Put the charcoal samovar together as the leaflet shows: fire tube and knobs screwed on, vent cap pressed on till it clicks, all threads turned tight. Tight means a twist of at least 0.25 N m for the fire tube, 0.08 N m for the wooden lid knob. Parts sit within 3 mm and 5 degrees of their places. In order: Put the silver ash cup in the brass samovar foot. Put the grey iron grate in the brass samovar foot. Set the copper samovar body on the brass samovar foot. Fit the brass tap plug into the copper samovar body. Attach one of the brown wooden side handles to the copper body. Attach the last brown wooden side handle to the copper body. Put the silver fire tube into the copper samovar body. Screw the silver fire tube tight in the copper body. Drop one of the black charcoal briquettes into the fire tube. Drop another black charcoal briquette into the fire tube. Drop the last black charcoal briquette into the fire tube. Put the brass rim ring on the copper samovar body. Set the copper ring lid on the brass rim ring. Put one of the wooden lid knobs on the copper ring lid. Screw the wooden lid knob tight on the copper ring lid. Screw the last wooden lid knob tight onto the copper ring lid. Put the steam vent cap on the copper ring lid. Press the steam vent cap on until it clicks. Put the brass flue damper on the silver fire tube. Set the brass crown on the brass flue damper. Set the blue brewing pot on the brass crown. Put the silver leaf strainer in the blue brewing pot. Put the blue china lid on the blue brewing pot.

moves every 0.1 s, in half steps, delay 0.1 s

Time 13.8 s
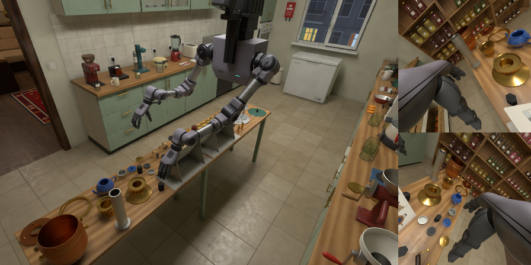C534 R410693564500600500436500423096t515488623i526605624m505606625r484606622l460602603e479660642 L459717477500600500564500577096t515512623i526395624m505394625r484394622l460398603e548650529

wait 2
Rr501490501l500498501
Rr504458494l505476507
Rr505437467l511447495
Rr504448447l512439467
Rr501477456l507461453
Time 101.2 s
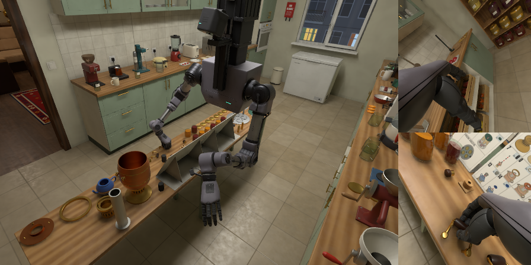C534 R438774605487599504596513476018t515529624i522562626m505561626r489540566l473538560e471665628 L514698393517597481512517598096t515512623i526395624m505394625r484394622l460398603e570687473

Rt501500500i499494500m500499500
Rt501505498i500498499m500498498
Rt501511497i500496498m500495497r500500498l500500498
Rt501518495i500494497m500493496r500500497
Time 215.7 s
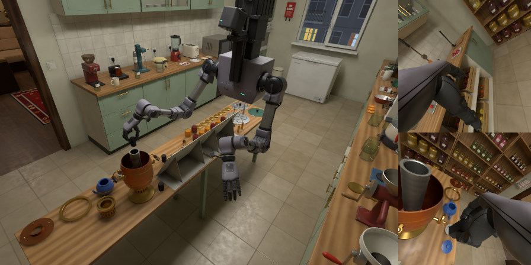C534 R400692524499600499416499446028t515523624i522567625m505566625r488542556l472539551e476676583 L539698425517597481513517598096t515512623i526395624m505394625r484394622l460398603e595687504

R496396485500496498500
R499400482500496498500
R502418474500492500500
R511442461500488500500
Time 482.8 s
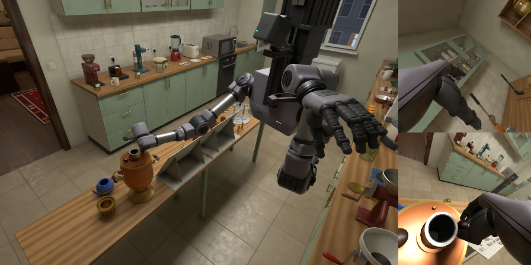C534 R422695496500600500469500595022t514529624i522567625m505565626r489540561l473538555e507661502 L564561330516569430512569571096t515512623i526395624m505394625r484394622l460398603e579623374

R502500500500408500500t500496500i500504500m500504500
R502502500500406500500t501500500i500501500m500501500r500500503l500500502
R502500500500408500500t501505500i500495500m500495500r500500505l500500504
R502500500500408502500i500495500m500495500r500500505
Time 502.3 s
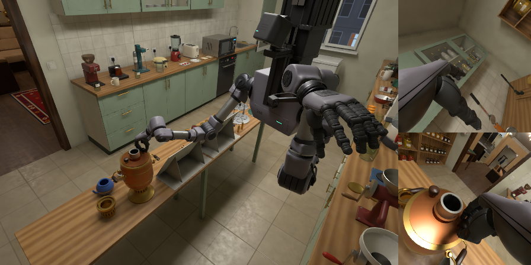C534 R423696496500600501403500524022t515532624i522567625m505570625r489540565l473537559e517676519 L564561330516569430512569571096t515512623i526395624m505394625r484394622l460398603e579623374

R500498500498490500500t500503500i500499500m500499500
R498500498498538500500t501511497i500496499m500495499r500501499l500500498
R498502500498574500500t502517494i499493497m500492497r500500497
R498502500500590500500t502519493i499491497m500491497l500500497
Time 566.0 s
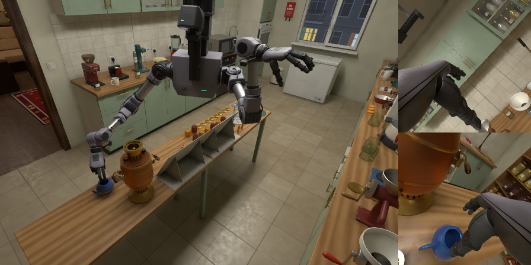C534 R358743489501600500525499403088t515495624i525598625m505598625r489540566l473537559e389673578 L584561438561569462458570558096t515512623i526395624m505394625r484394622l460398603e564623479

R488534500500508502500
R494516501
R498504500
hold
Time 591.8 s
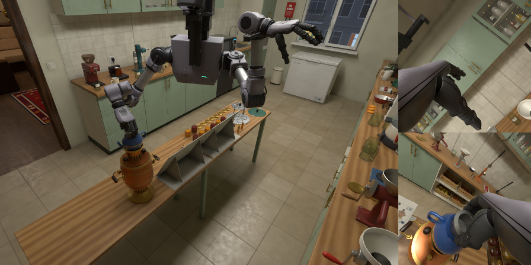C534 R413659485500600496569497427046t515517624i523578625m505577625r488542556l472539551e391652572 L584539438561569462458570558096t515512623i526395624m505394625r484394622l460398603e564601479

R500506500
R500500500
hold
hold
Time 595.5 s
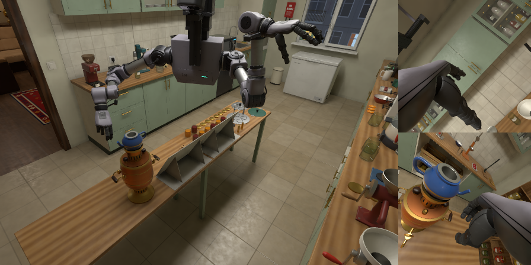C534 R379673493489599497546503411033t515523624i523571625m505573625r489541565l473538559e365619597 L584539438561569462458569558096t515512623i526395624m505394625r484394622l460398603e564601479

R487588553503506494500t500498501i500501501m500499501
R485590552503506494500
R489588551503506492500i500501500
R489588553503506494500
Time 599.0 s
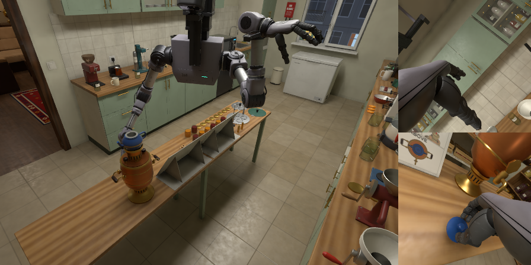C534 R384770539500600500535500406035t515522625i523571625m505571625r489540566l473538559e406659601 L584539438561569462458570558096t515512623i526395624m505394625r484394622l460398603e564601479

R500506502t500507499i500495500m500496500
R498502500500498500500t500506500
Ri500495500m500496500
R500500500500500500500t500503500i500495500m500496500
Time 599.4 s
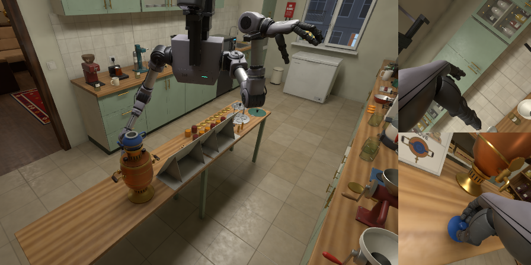C534 R384771539500600500536500407024t515528624i522567625m505568625r489540566l473538559e406659600 L584539438561569462458570558096t515512623i526395624m505394625r484394622l460398603e564601479

Rt500504500i500495500m500496500
Rt500504500i500495500m500496500
Rt500504500i500495500m500496500
Rt500505500i500495500m500496500
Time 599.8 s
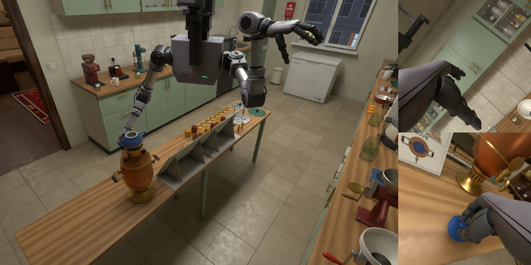C534 R384771539500600500535500406015t515532625i522561625m505563625r489540566l473538559e406659600 L584539438561569462458570558096t515512623i526395624m505394625r484394622l460398603e564601479

Rt500500499m500496500
Ri500500499m500496500
Rt500500499i500500499m500496500
Rm500495500
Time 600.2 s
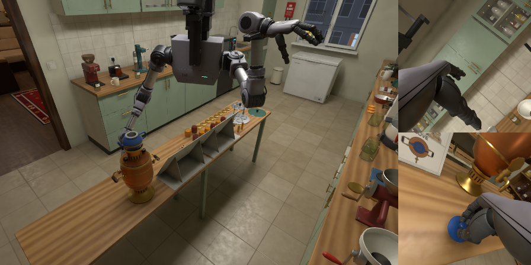C534 R384771539500600500535500406014t515531624i522560625m505558625r489540566l473538559e406659600 L584539438561569462458570558096t515512623i526395624m505394625r484394622l460398603e564601479

Ri500499500m500500499
Rt501506499i500497500m500499499r500500499l500500499
Rt501507498i500497499r500500497l500500497
Rm500498499
Rt501507499i500497499m500497499r500500497
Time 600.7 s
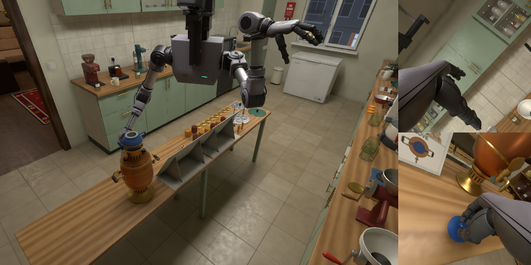C534 R384771539500600500535500406012t515532624i522559625m505558625r489540564l473538557e406659600 L584539438561569462458570558096t515512623i526395624m505394625r484394622l460398603e564601479

Rt500506499i500496499r500500497l500500498
Rm500496499l500500498
Rt500507498i500495499r500500497l500500498
Rr500501497l500501498
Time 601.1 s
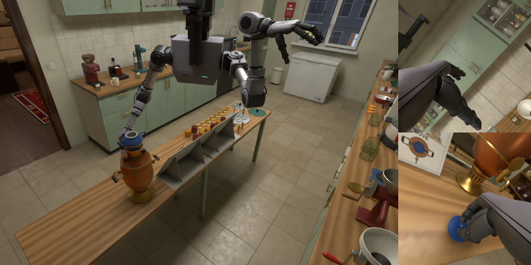C534 R384771539500600500535500406011t515532624i522559625m505558625r489540561l473538555e406659600 L584539438561569462458570558096t515512623i526395624m505394625r484394622l460398603e564601479

hold
R500492500m500496498r500501498l500501498
R498482500
R496466497
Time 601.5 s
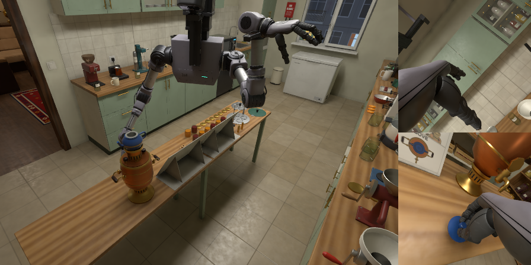C534 R384769539500600500535500406011t515532624i521559625m505557625r488541558l472539553e405659602 L584539438561569462458570558096t515512623i526395624m505394625r484394622l460398603e564601479

R495450491500498500500r500501499l500501499
R489432482500494500500
R485420471500490500500
R478410462500486500500
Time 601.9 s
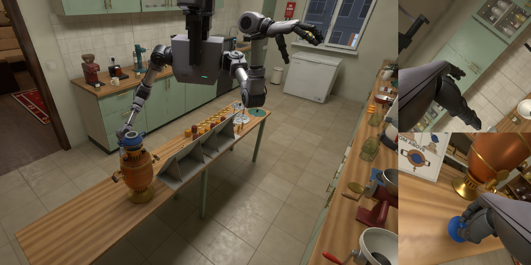C534 R383757536500600500538500408011t515532624i521559625m505557625r488542557l472540552e400653610 L584539438561569462458569558096t515512623i526395624m505394625r484394622l460398603e564601479

R475406455500484500500t501509497i500495498r500501499
R474404453500482498500t501511497i500494498m500495498l500500499
R474406453498482498500
R474406453498482500500
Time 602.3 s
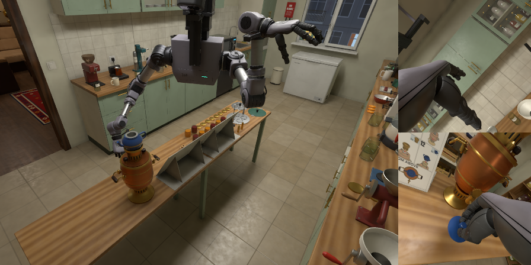C534 R378736527500600500549500413010t515532624i521558625m505557625r488543556l472540551e387644609 L584539438561569462458570558096t515512623i526395624m505394625r484394622l460398603e564601479

R474404453500482500500
R474404453500484498500t501509497i500495498m500496498
R473406455500484498500t501510497i500494498m500495498
R474404453500482500500t501509497i500495498m500496498
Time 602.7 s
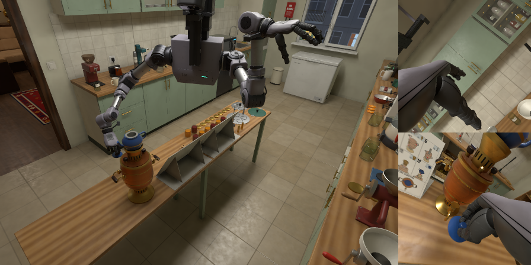C534 R372716516500600500560500420010t515533624i521559625m505557625r488543556l472540551e374631604 L584539438561569462458570558096t515512623i526395624m505394625r484394622l460398603e564601479

R474408453500482500500t501510497i500494498m500495498
R474406453500482498500t501509497i500495498m500496498
R474406453500484498500t500507499i500496499m500497499
R480406454500486500500t501508498i500495499m500496499
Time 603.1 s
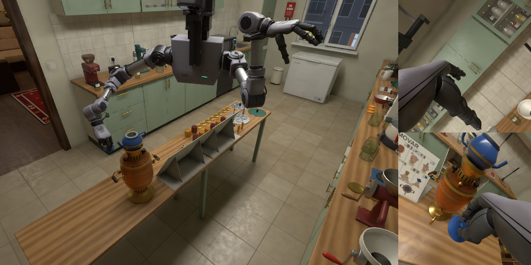C534 R367697507500600500569500428010t515533624i521559625m505557625r488543556l472540551e368623597 L584539438561569462458570558096t515512623i526395624m505394625r484394622l460398603e564601479

R487408455500486500500t501507498i500496499m500497499
R503410460500490500500
R523412463500494500500t500509498i500495498m500496498
R542416467t500507498
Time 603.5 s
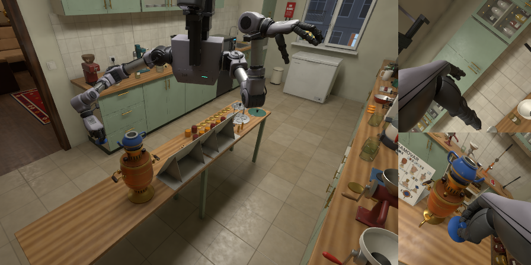C534 R365674497500600500576500435011t515532624i521559625m505557625r488543556l472540551e364618588 L584539438561569462458570558096t515512623i526395624m505394625r484394622l460398603e564601479

R556420469500502498500t500508498
R566422471500506498500t501508498i500496499
R568428473500506500500
R577440475500508500500
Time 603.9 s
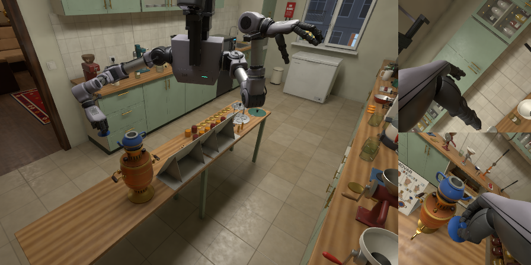C534 R378657490500600500575500434011t515532624i521558625m505557625r488543556l472540551e363618583 L584539438561569462458570558096t515512623i526395624m505394625r484394622l460398603e564601479

R585454478500510498500t501509497
R596472482500510498500t501510497i500495498m500496498
R600486485500508500500t501511497i500494498m500495498
R591500489500506500500
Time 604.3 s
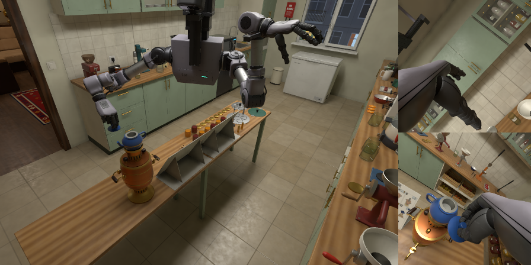C534 R397648486500600500570500429010t515532624i521559625m505557625r488543556l472540551e373635574 L584539438561569462458570558096t515512623i526395624m505394625r484394622l460398603e564601479

R578508493500504500500
R555512497
R535510498
R514506498t500509498m500496498
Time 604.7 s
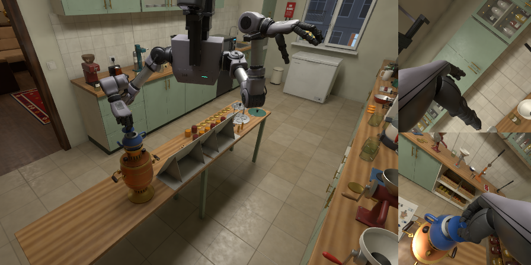C534 R412650485500600500568500427010t515533624i521559625m505557625r488543556l472540551e389649566 L584539438561569462458570558096t515512623i526395624m505394625r484394622l460398603e564601479

R504502501t500507498i500496498
Ri500496499
Rm500497498
Rt501508498
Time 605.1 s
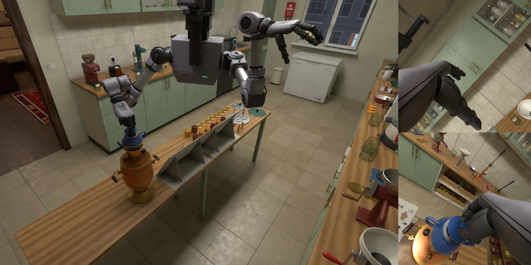C534 R413650485500600500569500427011t514532624i521559625m505557625r488543556l472540551e390650565 L584539438561569462458570558096t515512623i526395624m505394625r484394622l460398603e564601479

hold
hold
hold
R500502500
R502506500498500500500
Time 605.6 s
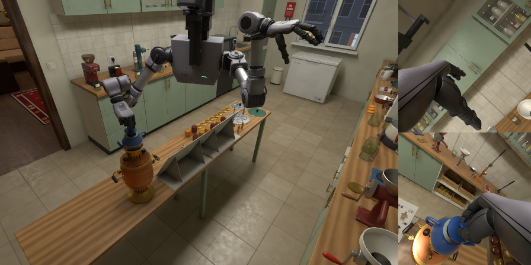C534 R413650485500600500569500427011t515532624i521559625m505557625r488543556l472540551e390650565 L584539438561569462458570558096t515512623i526395624m505394625r484394622l460398603e564601479

R502510502496500497500
R502510502
R500510502498500500500
R502510500498500500500
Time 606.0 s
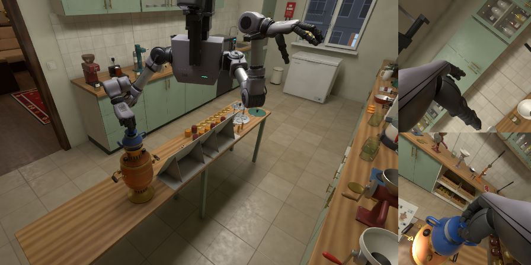C534 R413652485501600499569498427011t515532624i521559625m505557625r488543556l472540551e390650568 L584539438561569462458569558096t515512623i526395624m505394625r484394622l460398603e564601479

R500510502
R500510500
R500508500
R500508502
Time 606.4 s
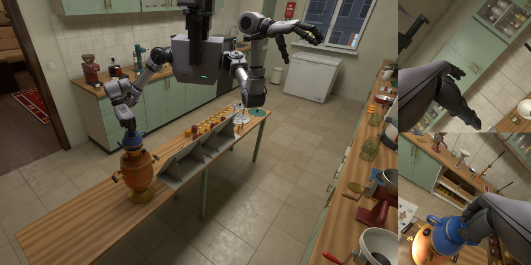C534 R413655485501600498569498427011t515532624i521559625m505557625r488543556l472540551e390651570 L584539438561569462458570558096t515512623i526395624m505394625r484394622l460398603e564601479

R497508504
R498508502
R498508500
R500506500
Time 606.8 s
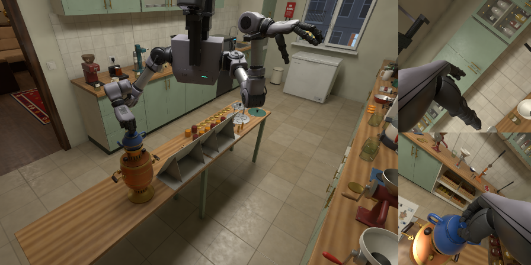C534 R413657485501600498569498427011t515532624i521559625m505557625r488543556l472540551e390651571 L584539438561569462458569558096t515512623i526395624m505394625r484394622l460398603e564601479

R500500500
Rt501508498i500495498m500496499
R500500500
hold
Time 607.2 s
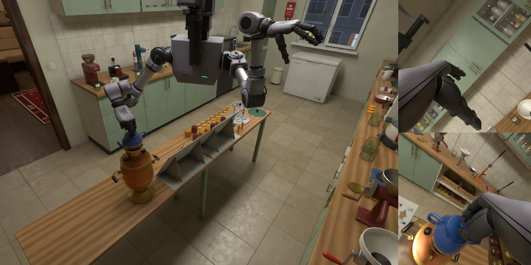C534 R413657485501600498569498427011t515532624i521559625m505557625r488543556l472540551e390651571 L584539438561569462458570558096t515512623i526395624m505394625r484394622l460398603e564601479

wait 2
Rt501507498m500497499
Rt500503499i500498499m500499499
Rt500499500i500501500m500501500
hold
Rt500499500i500501500m500501500
Rt500499500i500501500m500501500
Rt500498500i500502500m500503500
Rt500494500i501506500m500507500r500499502l500499502
Rt500495500i501506500m500508500r500499505l500499504
Rt500497500r500499505l500499505
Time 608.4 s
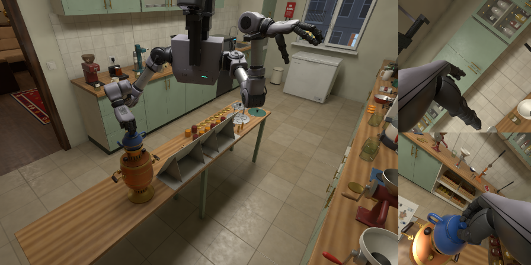C534 R413657485501600498569498427021t515527624i522564625m505563625r488542557l472540552e390651571 L584539438561569462458570558096t515512623i526395624m505394625r484394622l460398603e564601479

R500492500i500502500r500499505l500499505
R500482500t500501500r500499505l500499504
R496464497r500499505l500499503
R491448492t501499500i500502500m500502500l500499502
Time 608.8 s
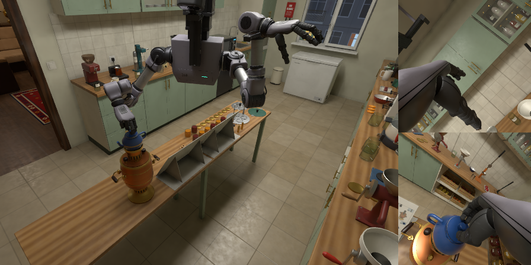C534 R413654485501600498569498427026t515526624i522567625m505568625r489541563l473538558e388649569 L584539438561569462458570558096t515512623i526395624m505394625r484394622l460398603e564601479

R485430483t500495500i501506500m500505500
R478418474t500491500i501509500m500508500l500500501
R475420471t500489500i501511500m500510500
R475426471t500489500i501511500m500511500
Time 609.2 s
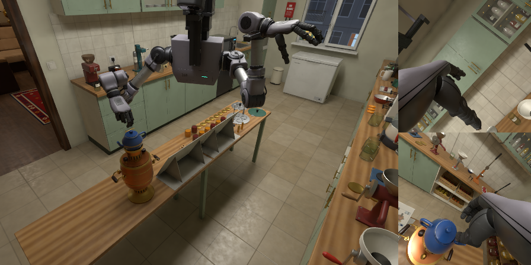C534 R409638481501600498569498427039t515520624i523574625m505574625r489541566l473538559e382641558 L584539438561569462458570558096t515512623i526395624m505394625r484394622l460398603e564601479

R483448479t500491500i501508500m500509500
R490468488
R495484495i500502500
hold
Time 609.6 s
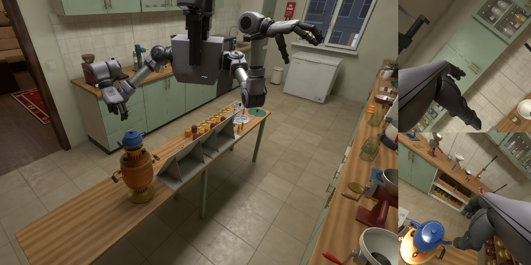C534 R406628477501600498569498427059t515510624i524583625m505584625r489541566l473538560e382637551 L584539438561569462458570558096t515512623i526395624m505394625r484394622l460398603e564601479

hold
hold
hold
hold
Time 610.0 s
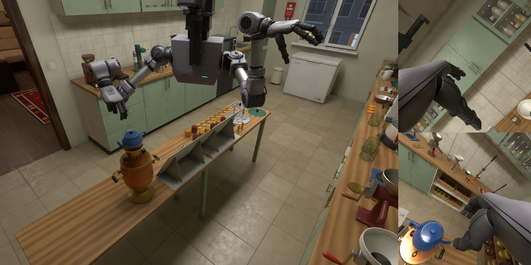C534 R406627477501600498569498427060t515509624i524584625m505584625r489541566l473538560e382637551 L584539438561569462458570558096t515512623i526395624m505394625r484394622l460398603e564601479

hold
hold
hold
hold
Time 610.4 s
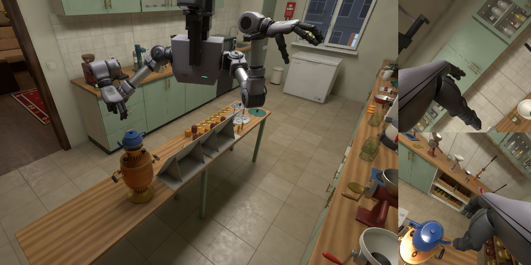C534 R406627477501600498569498427060t515509624i524584625m505584625r489541566l473538560e382637551 L584539438561569462458570558096t515512623i526395624m505394625r484394622l460398603e564601479

done
